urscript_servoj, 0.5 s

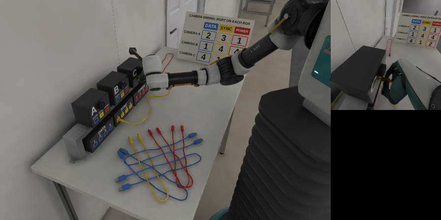R joints 10 36 81 -12 -95 138, 401 -620 119, 37 -38 -85, -71 -70 0, 1, tips 15 35 106, 18 56 108, 7 45 63, -10 43 56, -22 42 51. Torso joints 452. Base. Camera 621 358 722, -26 -74 -62, -95 32 1
servoj([0.1710, 0.6286, 1.4164, -0.2113, -1.6569, 2.4067])
rq_move(253)
set_thumb([0.015, 0.035, 0.106])
set_index([0.018, 0.056, 0.108])
set_middle([0.007, 0.045, 0.063])
set_ring([-0.010, 0.043, 0.056])
set_little([-0.022, 0.042, 0.051])
set_torso([0.452])
set_base([0.000, 0.000, 0.0000])

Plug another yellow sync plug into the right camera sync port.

servoj([0.1988, 0.6251, 1.3794, -0.2191, -1.6364, 2.3970])
rq_move(255)
set_thumb([0.021, 0.058, 0.092])
set_index([0.023, 0.035, 0.092])
set_little([-0.021, 0.042, 0.051])
set_base([0.000, 0.000, 0.0002])
